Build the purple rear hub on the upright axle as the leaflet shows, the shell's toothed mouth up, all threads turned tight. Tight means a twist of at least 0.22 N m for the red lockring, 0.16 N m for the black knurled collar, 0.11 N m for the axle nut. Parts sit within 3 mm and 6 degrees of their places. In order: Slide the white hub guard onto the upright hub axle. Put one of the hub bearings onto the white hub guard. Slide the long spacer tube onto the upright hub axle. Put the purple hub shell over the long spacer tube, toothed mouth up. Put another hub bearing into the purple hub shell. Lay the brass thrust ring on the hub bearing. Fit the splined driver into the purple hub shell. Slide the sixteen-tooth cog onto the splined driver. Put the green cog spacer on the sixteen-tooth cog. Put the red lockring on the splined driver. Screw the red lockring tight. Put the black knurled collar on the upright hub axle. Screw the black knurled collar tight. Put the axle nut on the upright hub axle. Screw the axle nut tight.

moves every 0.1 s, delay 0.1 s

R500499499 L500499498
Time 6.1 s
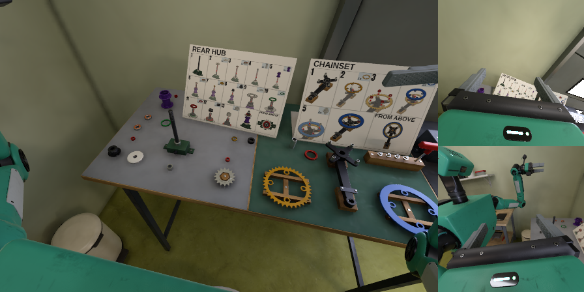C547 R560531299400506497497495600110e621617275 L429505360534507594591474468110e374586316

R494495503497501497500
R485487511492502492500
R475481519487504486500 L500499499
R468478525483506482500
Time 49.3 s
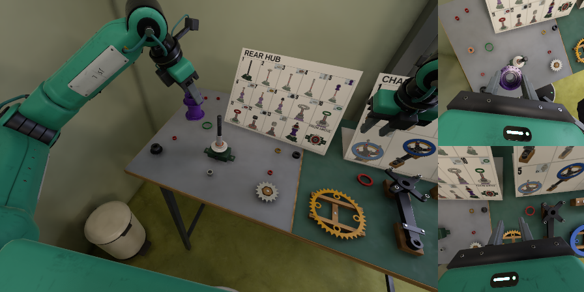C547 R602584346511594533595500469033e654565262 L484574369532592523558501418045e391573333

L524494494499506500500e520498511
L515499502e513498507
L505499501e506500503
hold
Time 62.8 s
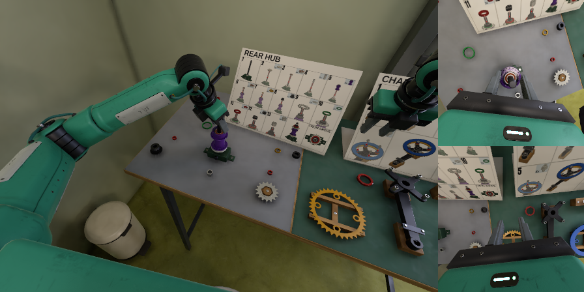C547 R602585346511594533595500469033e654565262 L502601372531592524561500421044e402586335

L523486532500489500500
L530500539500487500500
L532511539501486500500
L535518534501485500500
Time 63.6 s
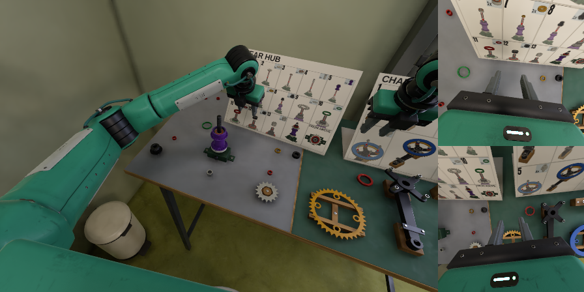C547 R602585346511594533595500469033e654565262 L529607395519593532586499449044e433582344

L541520477501485500497
L538521470501487500500
L535523469500488500500
L531528471500489500500
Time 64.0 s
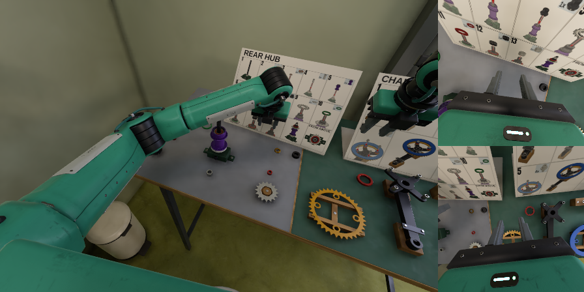C547 R602585346510594533595500469033e653565262 L546616386512593536595500468041e450586342

L527532475500491500500
L517531484500494500500
L508525491500497499500
L501514496500499499500
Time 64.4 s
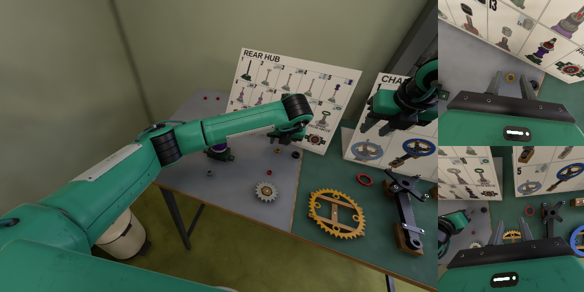C547 R602585346510594533595500469033e653565262 L556629377507593537598501480041e462592338

hold
hold
hold
L499499500
L499501500
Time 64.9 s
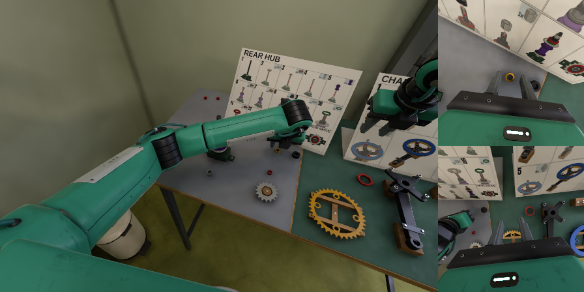C547 R602585346510594533595500469033e653565262 L557632377508593537598500480041e462594337

L498503500
L498505500
L498505500
L499505500
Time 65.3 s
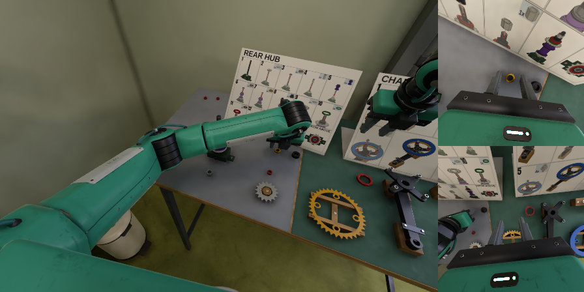C547 R602585346510594533595500469033e653565262 L556633377508593537598500480041e462594337

L499504500
L499504499
L498505499
L498505499
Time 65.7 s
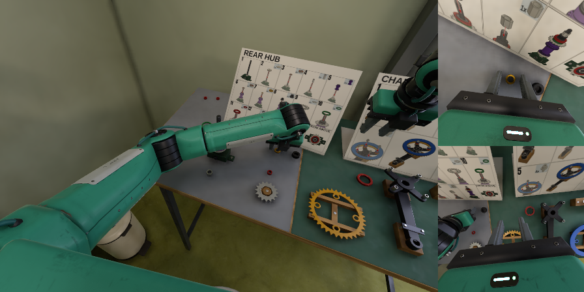C547 R602585346510594533595500469033e653565262 L556636377508593537598500480041e462595337

L499499499
hold
hold
hold
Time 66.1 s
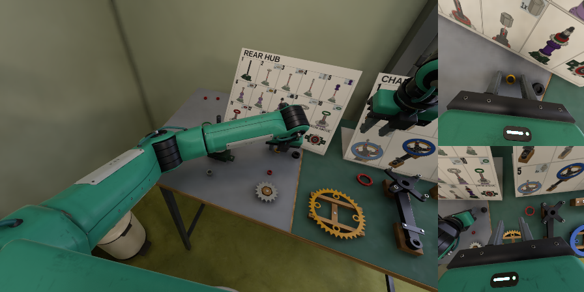C547 R602585346510594533595500469033e653565262 L556636377508593537598500480041e462596337

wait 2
L498499499
hold
L498498499
L499498499500500500493
hold
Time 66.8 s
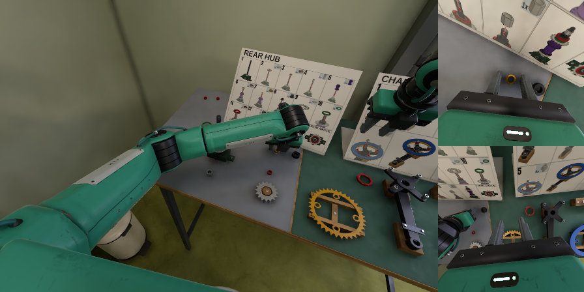C547 R602585346510594533595500469033e653565262 L556636377508593537598500480041e462596337

hold
hold
L498499500500500500466
hold
hold
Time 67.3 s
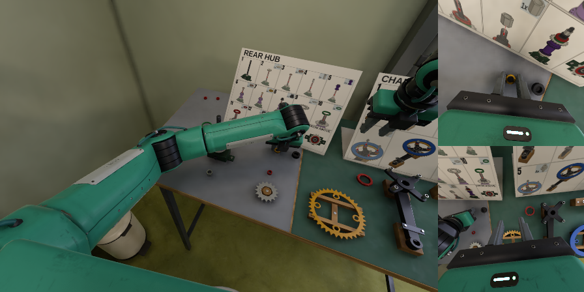C547 R602585346510594533595500469033e653565262 L556636377507593537598500480022e462596337

hold
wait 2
L495486497
L490473495500502500500
L480464492500504500500
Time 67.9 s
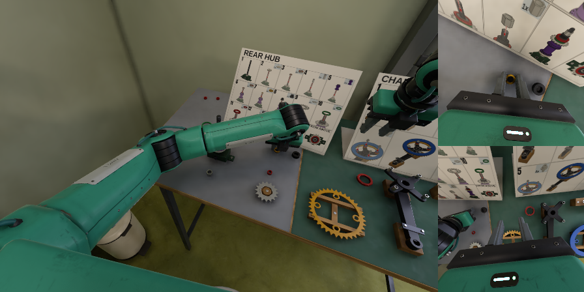C547 R602585346510594533595500469033e653565262 L556634377507593537598500480022e461595337

L470463489500505500500
L463464487500506500500
L461467486499506500500
L459470485499507501500
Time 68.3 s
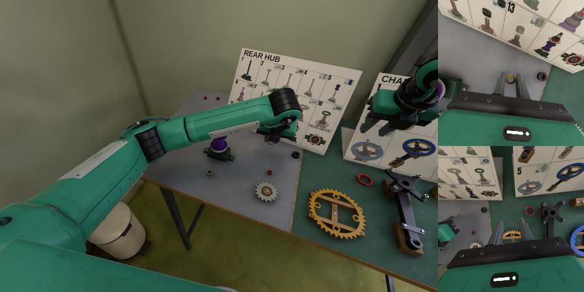C547 R602585346510594533595500469033e653565262 L545619373510592537596500473022e449590341

L458471484500507501500
L457472484500507501500
L456474484499507500500e457485501
L456475484499508500500e454479500
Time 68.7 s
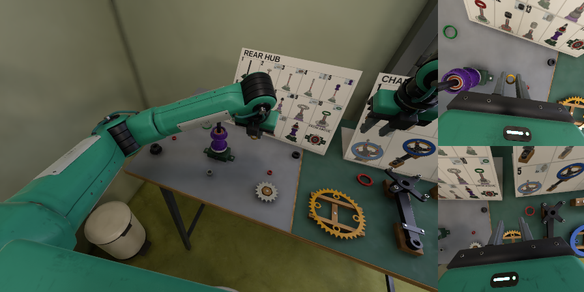C547 R602585346510594533595500469033e653565262 L528607367514592536593500464022e433587342

L455474485499508500500e455480497
L455473487499508500500e456484493
L456473490500509501500e454474492
L460473498500509501500e457472491
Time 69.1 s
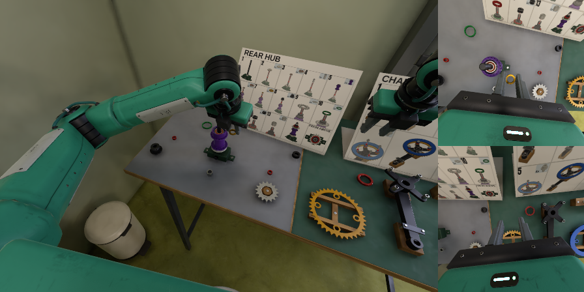C547 R602585346510594533595500469033e654565262 L510596361518593533588500453022e413579341

L466475507499509500500
L483484515499507500500
L500494518
L506499512
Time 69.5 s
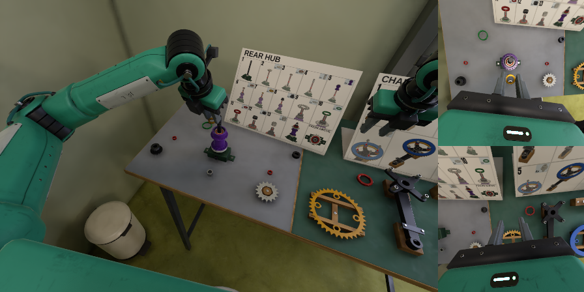C547 R603584346511594533595500469033e654565262 L497587363521593531582500443022e400571338

L503499504
hold
hold
hold
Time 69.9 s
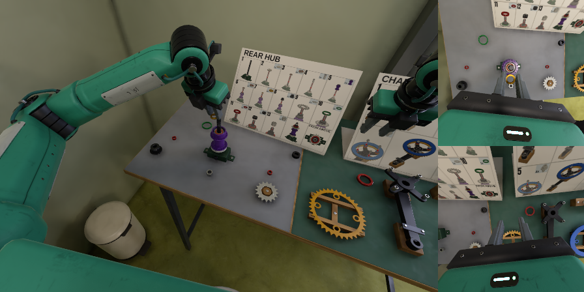C547 R602585346510594533595500469033e654565262 L498587367521593531582500442022e401570338

hold
L500500500
hold
hold
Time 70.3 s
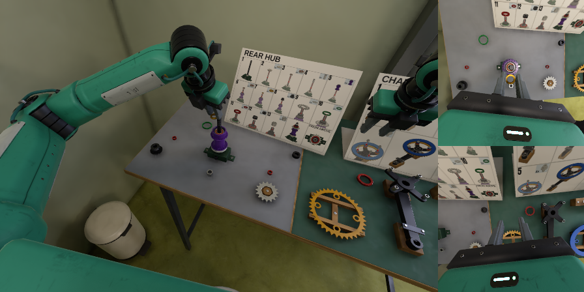C547 R602585346510594533595500469033e654565262 L498587367521593531582500442022e401570338

hold
L504501505
L508503511
L509505512
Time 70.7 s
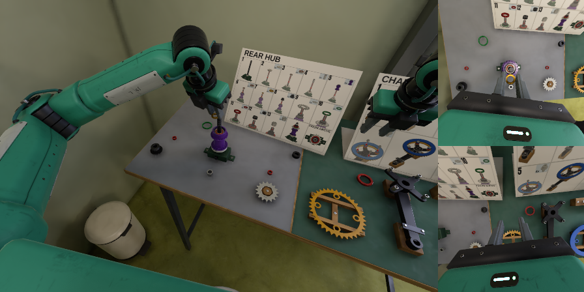C547 R602585346511594533595500469033e654565262 L500587369521593530582500442022e402571339

L507505509
L503504505
L500503501
L499505498
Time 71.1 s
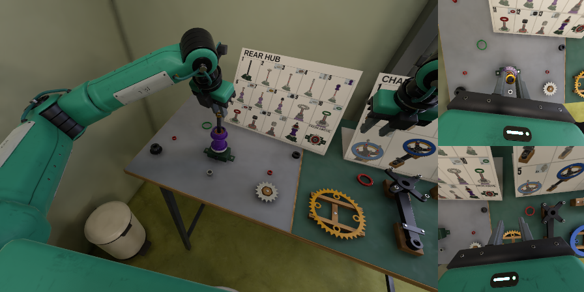C547 R602585346510594533595500469033e654565262 L502589372521593530582500442022e405571340

L500506498
L500504499
hold
hold
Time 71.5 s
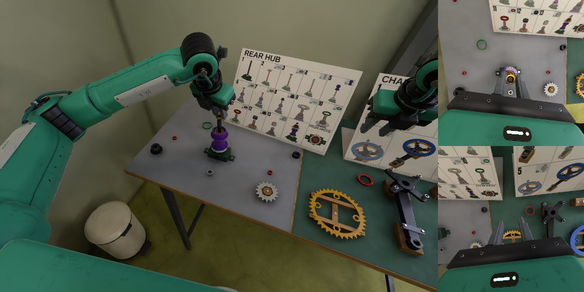C547 R602585346511594533595500469033e654565262 L502591372521593531582501442022e405572340

hold
L500510498
L500521498
L500526498
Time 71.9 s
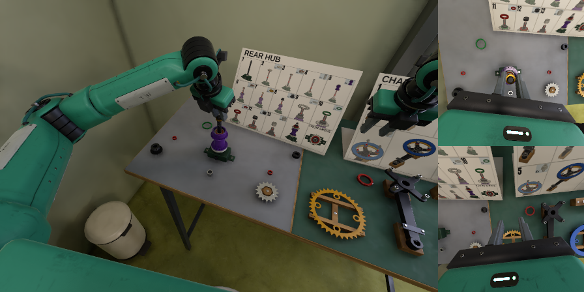C547 R602585346511594533595500469033e654565262 L502595372521593531582501442022e405573339

L500523498
L500517498
L501512498
L501506498
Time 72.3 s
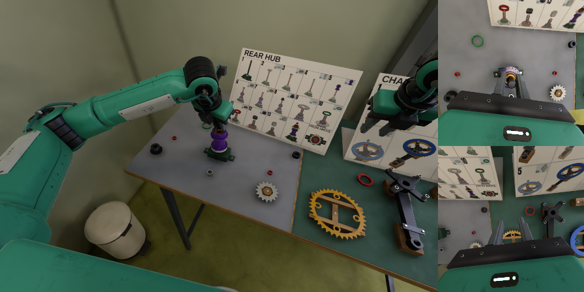C547 R602585346511594533595500469033e654565262 L502604372521593531582501442022e403578337

L501502498500501499514
hold
hold
hold
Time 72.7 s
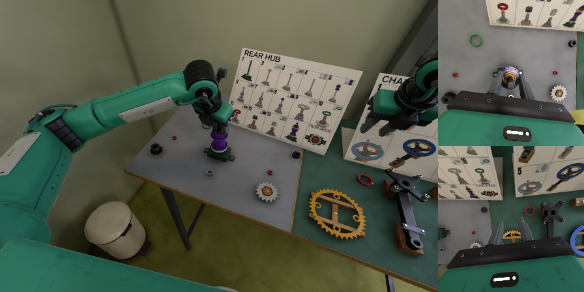C547 R602585346511594533595500469033e654565262 L502605372522593531581500442036e403579337

hold
hold
L495486495
L489474489500499500503
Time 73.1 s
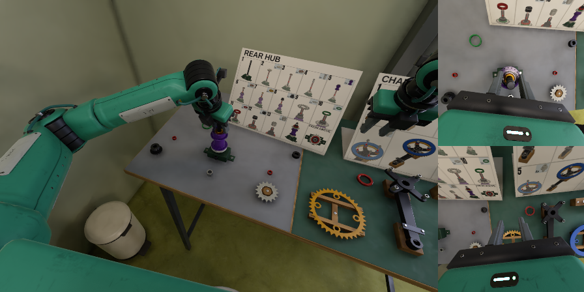C547 R602585346510594533595500469033e654565262 L502604372522593531581500442036e403579337

L477472479
L466480471499499501500
L459493466
L457504466499499500505
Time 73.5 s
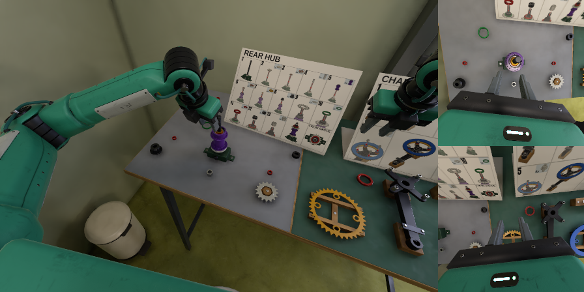C547 R602585346510594533595500469033e654565262 L492595362521593531582500443039e395575335

L455512469499498500500
L454516475499498501503
L452519487498498501500
L452519501498498501503
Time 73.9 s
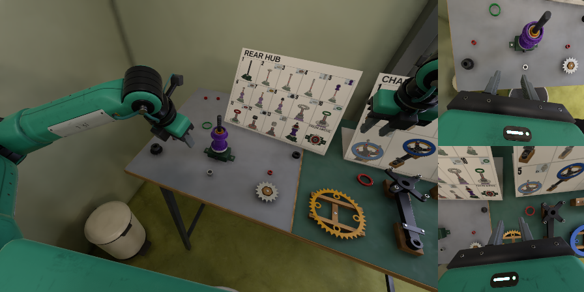C547 R602585346510594533595500469033e654565262 L473600351520593530583500445047e377576322

L454518517
L459518528499499500500e476493472
L463518535499498500500e485495481
L467519537500498501504e492498489
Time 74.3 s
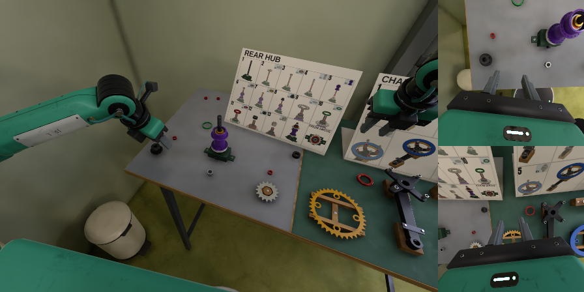C547 R603585346511594533595500469033e654565262 L454608360519594529585499447050e362573307

L471525534500499501500
L475531530
L483530519500499500500
L491525509
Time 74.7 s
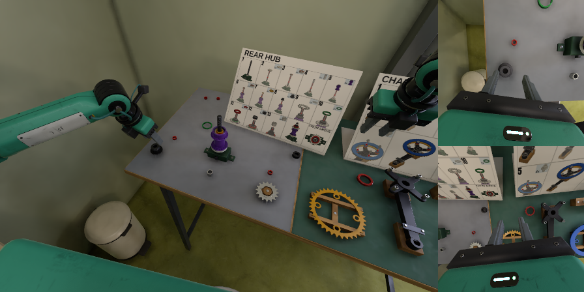C547 R603585346511594533595500469033e654565262 L442620374517594528585500448054e359574302

L498514502
hold
hold
hold
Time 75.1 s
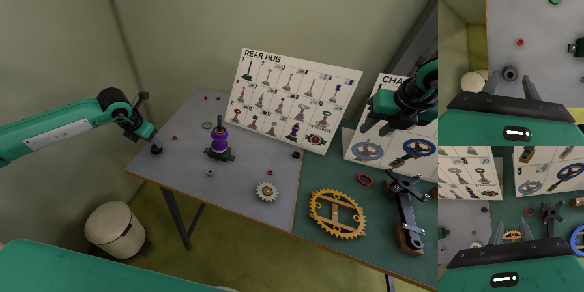C547 R602585346511594533595500469033e654565262 L441625375517594529586500448054e359576302

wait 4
L501499499
hold
hold
hold
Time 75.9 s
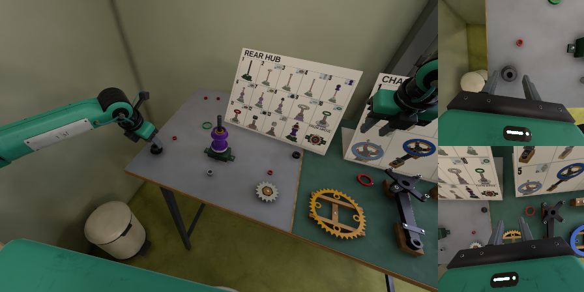C547 R603585346511594533595500469033e654565262 L441625375517594529586500448054e359576302

L500507501
L501515503500500500497
L501518503
L500515501
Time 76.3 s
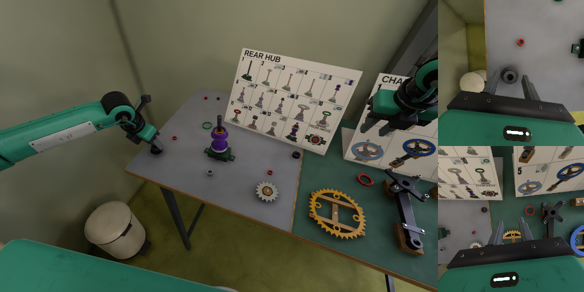C547 R603585346511594533595500469033e654565262 L442630376517594528586500448051e359577302

L500508499
hold
hold
L500499499501500500494
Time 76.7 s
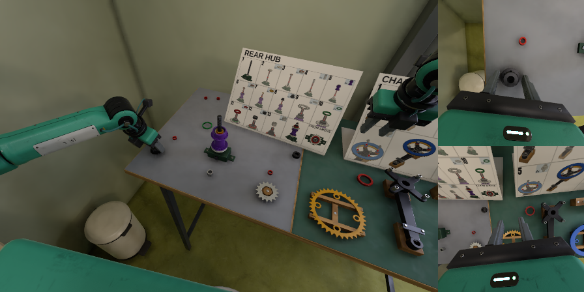C547 R602585346511594533595500469033e654565262 L442633377517594528586500448051e360579302

hold
L500499499500500500500
hold
hold
L500499499500500500460
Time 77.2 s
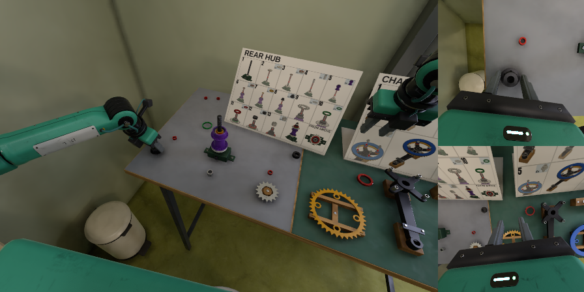C547 R603585346511594533595500469033e654565262 L442633377517594529586500448045e360578302

L500499499500500500460
L500499499500500500490
L500499499500500500490
L500499499500500500490
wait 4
L502486499500501500500
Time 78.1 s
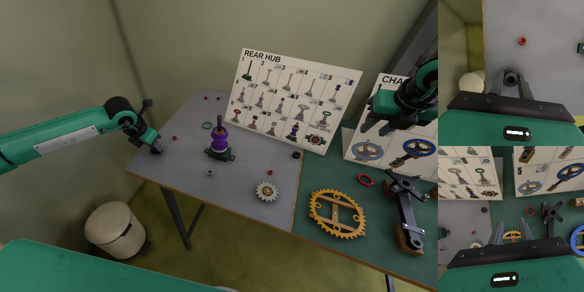C547 R603585346511594533595500469033e654565262 L442633377517594528586500448032e360578302

L505472498500502500500
L512460497500504500500
L519454495501507500500
L525453494500509500500
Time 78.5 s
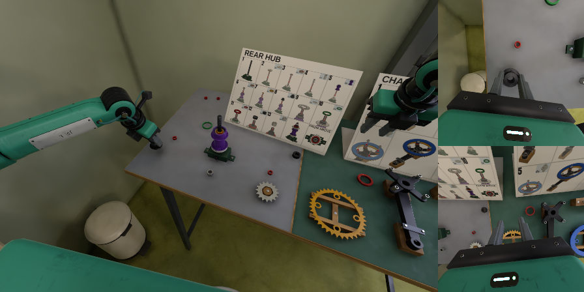C547 R603585346511594533595500469033e654565262 L444623376518594528584500446032e361576304

L528455494500510500500
L532457493500511500500e520492526
L534459492500512500500e522491527
L536461492500512500500e526491529
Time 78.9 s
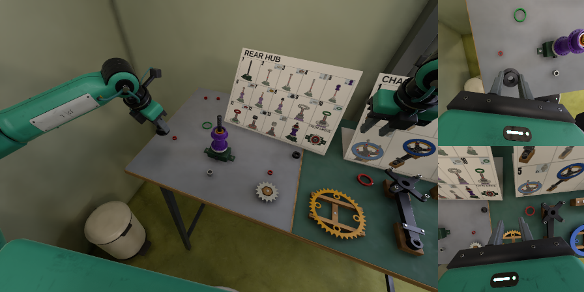C547 R603585346511594533595500469033e654565262 L456604374522594525575500434032e366574312

L538465492500511500500
L542469491500510500500
L544474490500509500500
L546480490500507500500
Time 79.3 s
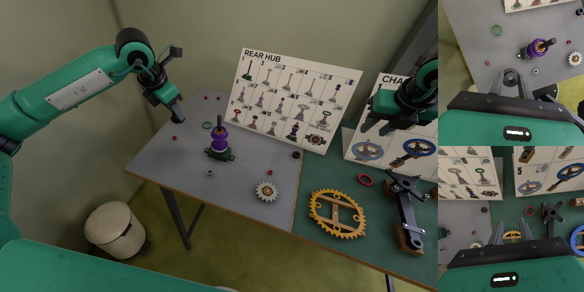C547 R602584346511594533595500469033e654565262 L472589371526594521564500423032e378570324

L546487490500504500500
L539493492501502500500
L528497494
L514499496500501499500
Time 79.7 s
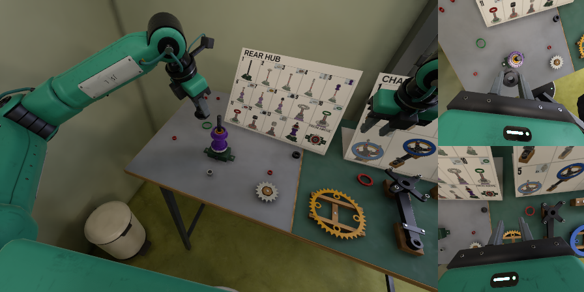C547 R602585346511594533595500469033e654565262 L491583367527594519558500418032e393568335

hold
hold
hold
hold
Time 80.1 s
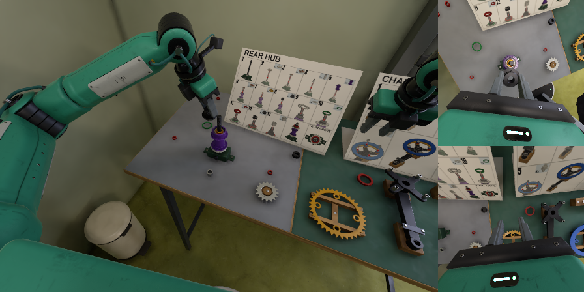C547 R602584346511594533595500469033e654565262 L495583366528594519557500418032e397568337

hold
L508500505
L515502511
L517504512
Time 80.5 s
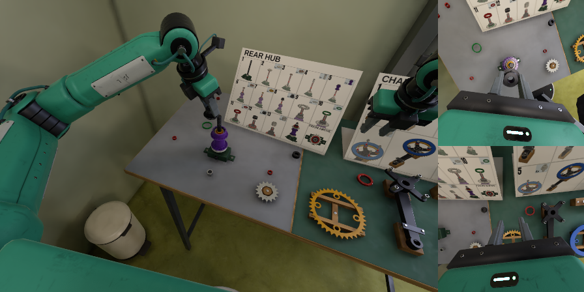C547 R602584346511594533595500469033e654565262 L497584368528594519557500418032e398568337

L514505510
L507504505
L501503500
L499504498
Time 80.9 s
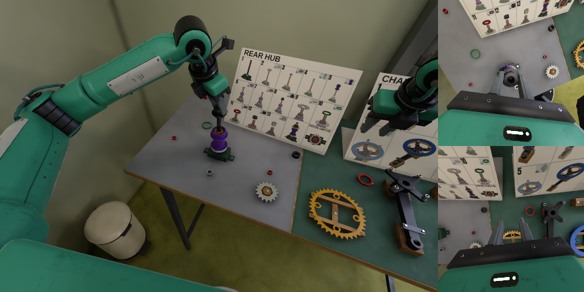C547 R602585346510594533595500469033e654565262 L502586372527594519557500418032e403569339

L499505499
L499503499
hold
hold
